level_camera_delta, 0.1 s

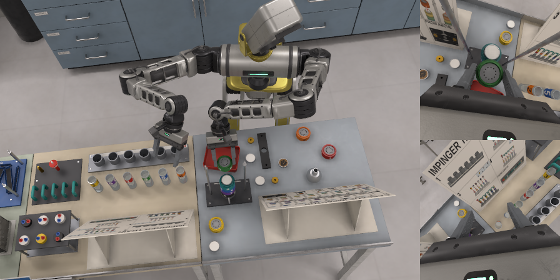R -261 1328 661, -28 82 -50, -87 0 50, 74. L -64 1454 699, 5 82 -57, -100 0 -9, 57. Base. Camera 1625, -7 88 48, 100 8 0

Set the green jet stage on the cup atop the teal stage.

R500500500 L503500475499500501490 B500500500
